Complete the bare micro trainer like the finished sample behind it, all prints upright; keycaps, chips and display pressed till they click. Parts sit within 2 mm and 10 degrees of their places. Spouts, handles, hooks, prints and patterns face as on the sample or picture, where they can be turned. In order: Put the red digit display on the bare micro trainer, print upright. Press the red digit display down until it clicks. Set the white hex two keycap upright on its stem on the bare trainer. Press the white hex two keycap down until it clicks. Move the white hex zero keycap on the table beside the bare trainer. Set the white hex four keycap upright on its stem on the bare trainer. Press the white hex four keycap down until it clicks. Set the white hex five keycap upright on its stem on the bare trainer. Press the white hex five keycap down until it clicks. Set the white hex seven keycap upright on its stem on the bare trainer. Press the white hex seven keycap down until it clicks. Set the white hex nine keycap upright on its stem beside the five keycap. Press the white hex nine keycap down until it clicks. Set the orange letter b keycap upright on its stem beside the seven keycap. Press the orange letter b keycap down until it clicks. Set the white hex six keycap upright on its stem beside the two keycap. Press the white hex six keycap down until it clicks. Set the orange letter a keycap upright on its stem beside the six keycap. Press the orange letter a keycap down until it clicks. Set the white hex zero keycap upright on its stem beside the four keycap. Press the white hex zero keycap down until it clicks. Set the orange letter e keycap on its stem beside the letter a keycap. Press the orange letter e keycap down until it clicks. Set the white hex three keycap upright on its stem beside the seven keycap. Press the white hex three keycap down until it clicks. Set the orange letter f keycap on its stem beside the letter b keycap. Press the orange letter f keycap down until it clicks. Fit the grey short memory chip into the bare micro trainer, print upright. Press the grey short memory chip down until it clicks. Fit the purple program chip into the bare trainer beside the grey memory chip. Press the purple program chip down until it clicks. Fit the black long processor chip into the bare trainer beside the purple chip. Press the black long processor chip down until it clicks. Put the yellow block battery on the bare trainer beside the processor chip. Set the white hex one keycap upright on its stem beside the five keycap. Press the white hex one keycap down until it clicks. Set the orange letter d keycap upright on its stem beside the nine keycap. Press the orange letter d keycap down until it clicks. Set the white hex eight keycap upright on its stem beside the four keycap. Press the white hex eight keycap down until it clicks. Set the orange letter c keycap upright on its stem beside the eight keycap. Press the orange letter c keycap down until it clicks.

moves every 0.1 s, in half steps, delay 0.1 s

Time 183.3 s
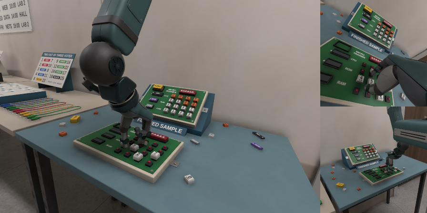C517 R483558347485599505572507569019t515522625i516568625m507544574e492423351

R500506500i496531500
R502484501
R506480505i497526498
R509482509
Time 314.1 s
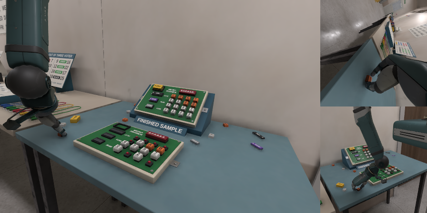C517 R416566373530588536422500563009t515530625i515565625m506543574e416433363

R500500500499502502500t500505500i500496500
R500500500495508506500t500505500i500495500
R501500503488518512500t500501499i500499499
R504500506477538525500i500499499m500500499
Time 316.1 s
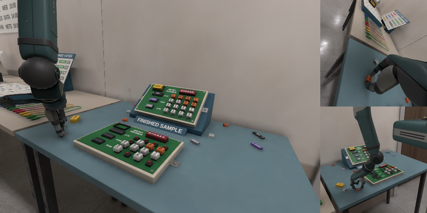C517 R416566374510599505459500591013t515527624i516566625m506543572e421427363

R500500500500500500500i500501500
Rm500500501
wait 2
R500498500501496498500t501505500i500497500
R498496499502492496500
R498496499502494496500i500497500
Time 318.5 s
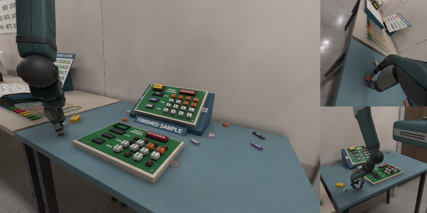C517 R415565374512599506456500590004t515534624i516562625m506544573e421425363

R523450493500506500500
R554440488500516500500
R587444480499528502500
R618464472499540502500
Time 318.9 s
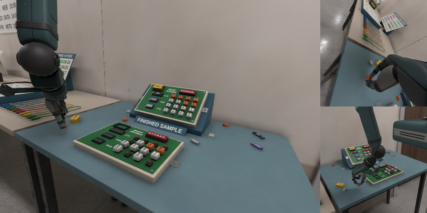C517 R420556372512599506460500592004t515534624i516562625m506544573e425417362

R635486467499546502500
R644500467499552502500
R647502466499554502500
R648502464499556502500
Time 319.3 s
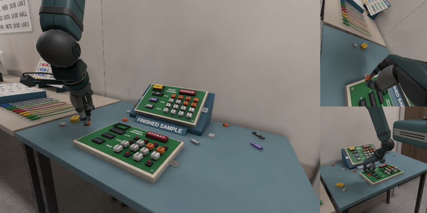C517 R445552366511599501490500600004t515534624i516562625m506544573e448415364

R649502463499556502500
R649502463501556503500
R646500463502554501500
R634502466500546500500
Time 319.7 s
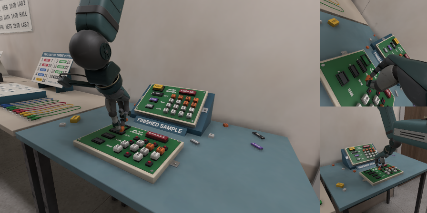C517 R470552360508600498524500597004t515534624i516562625m506544573e476415358

R613504472500538500500
R574514480500524500500
R538522490500512500500
R516520494
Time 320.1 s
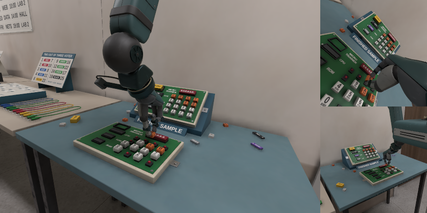C517 R495553354506600497553500585004t515534624i516562625m506544573e494414347

hold
hold
hold
R500500500
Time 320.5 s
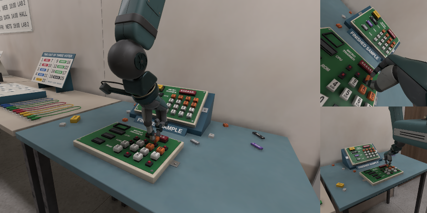C517 R497555353506600496555500584004t515534624i516562625m506544573e495417347

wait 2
R499500502
R496502505
R496508505500498500500
R497512501
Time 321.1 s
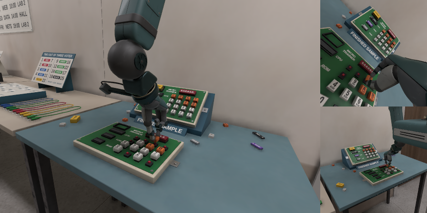C517 R497555354506600496554500584004t515534624i516562625m506544573e495417347

R500510500
hold
hold
hold
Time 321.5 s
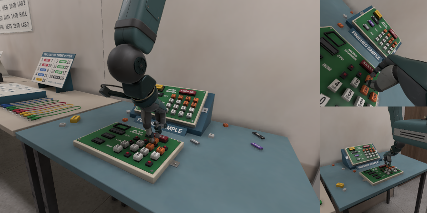C517 R497557354506600496554500584004t515534624i516562625m506544573e495419348

hold
Rt501500500
Rt500498500i500502500
R499498502t500495500i500505500
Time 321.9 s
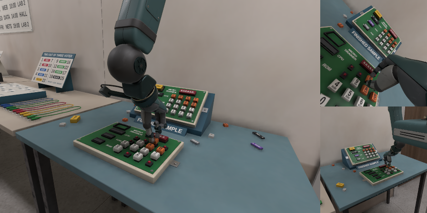C517 R497557354506600496554500584005t516534624i516562625m506544573e495419348

R501492503t500489500i500510500
R502486501501502503500t500490500i500507500m500500501
R495486491505518513500i500505500
R489490481508536526500
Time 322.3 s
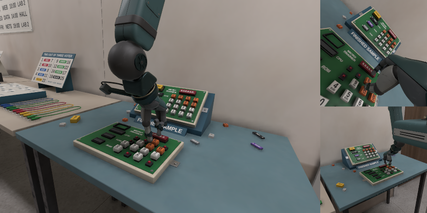C517 R497556354505600496554500584017t515525624i516570625m506544573e495417347

R485494475507546532500m500500501
R487498476506546529500
R491504482505530518500
R497510492
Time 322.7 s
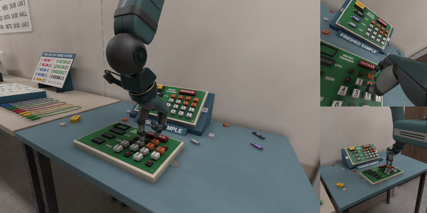C517 R493554350484599503577510563021t515522624i516572625m506544574e496415345

R498518499499502502500
R500524500
R500524500i499501501
R498526499
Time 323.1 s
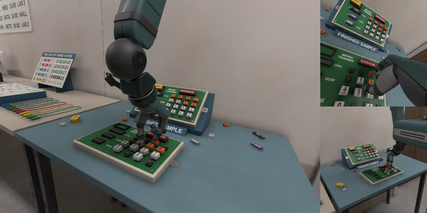C517 R493557350484599505578510562020t515522624i516569624m506544574e497417345

R495526497i499504502
Ri499507503
Ri498508503
Ri498510503
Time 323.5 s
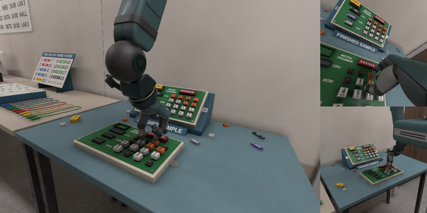C517 R494557350485599506578508562018t515522624i516566624m506544574e497418346

Ri498511503
Ri498512503
R494522495t500504500i498505503
R494510495t500502500i499504502m500500499
R493494497t500502500i499503501
R495484497t500502500i499500500
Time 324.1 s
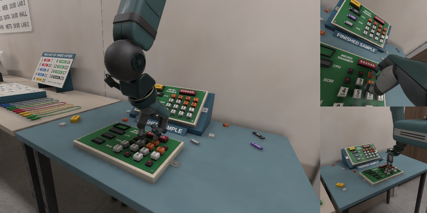C517 R493556350485599506578509562017t515524624i516568625m506544574e497418345

R502476501m500500501
R521480512497496496500
R543492527497492492500
R569500542494488488500
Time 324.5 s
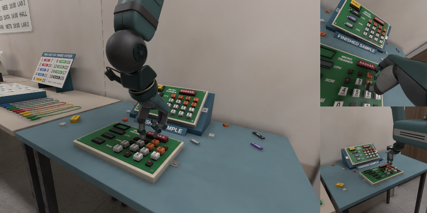C517 R494553350484599503577510562015t516526624i515568626m506543574e497413344

R586500552493484486500
R602498560493480481500
R608500565492478479500
R612500567491476478500
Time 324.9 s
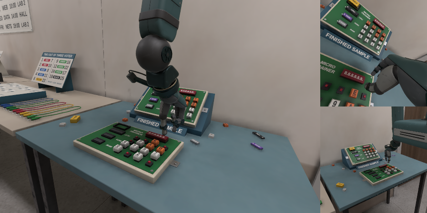C517 R511553360494600498571506570015t516526624i515568626m506543574e499411341

R612500567491476478500
R612500567491476478500
R608502563490478480500
R589512554493482483500
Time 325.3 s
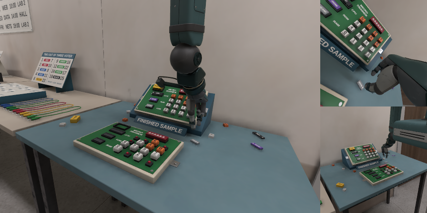C517 R534553374509599492558501581015t516526624i515568626m506543574e502414339

R569524542494488488500
R540532523
R518530509
R504518502501500498500
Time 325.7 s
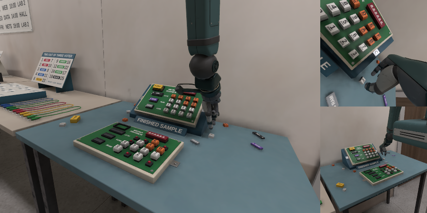C517 R549556383518598489551501586015t516526624i515568626m506543574e505422340

R500506500
hold
hold
hold
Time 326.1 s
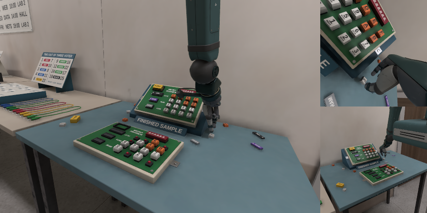C517 R550559383519598489550500586015t516526624i515568626m506543574e505425340

R500506500
R500514500502502501500
R499524502
R501530503
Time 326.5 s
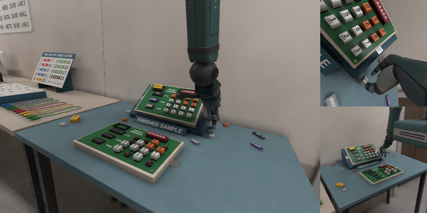C517 R550561383518598489551500586015t516526624i515568626m506543574e505426340

R501526503
R500520500
hold
hold
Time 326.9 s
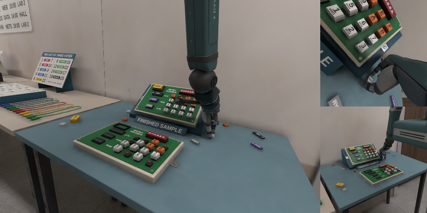C517 R550566383518598489551500586015t516526624i515568626m506543574e506431341

R500500500
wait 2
Rt499504500i500494500
hold
Rt500504500i501494500
Rt500504500i501494500
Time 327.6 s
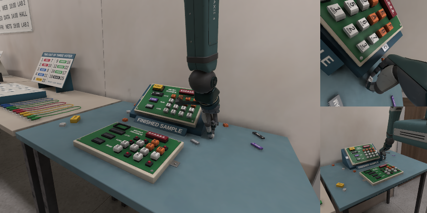C517 R550566383518598489551500586009t515529624i515563626m506544574e506432341

Rt500504500i501494500
Rt500501500i500498500
Rm500500499
R501500498i500499499
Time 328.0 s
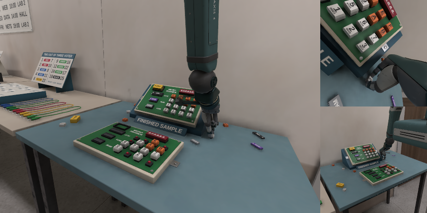C517 R550566383518598489551500586006t515531625i516560626m506544574e506431341

R499500493500502500500m500500498
R498500486
R494500475500504500500
R490500464500504500500
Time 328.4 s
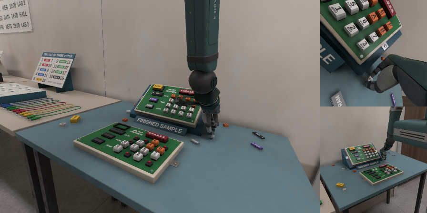C517 R550566382518598489552500586007t515530625i516560626m506544573e506431340

R488500452500506500500
R487500443500506500500
R488500446500506500500
R489500453499506502500
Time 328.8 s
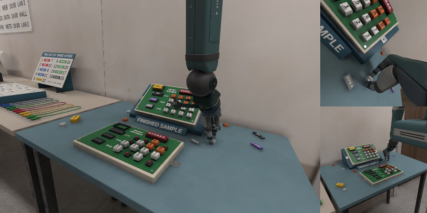C517 R547566372518598489555499583007t515530625i516560626m506544573e508429338

R492500465
R497500479500504500500
R501500489505510504500
R503500495508520511500
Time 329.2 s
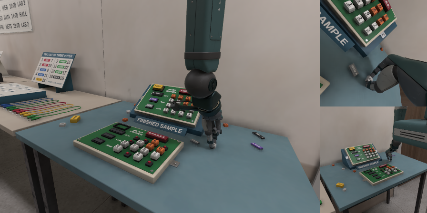C517 R546566366517598488558500581007t515530625i516560626m506544573e510427335

R504500495517534519500
R507502495525550526500
R506502492539568530500
R504502491550578530500
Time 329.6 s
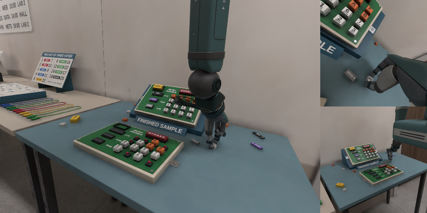C517 R546566365501600500579500562007t515530625i516560626m506544573e511427334

R499504488559580526500
R498506486564576519500
R498506486564564511500
R497506488556550504500
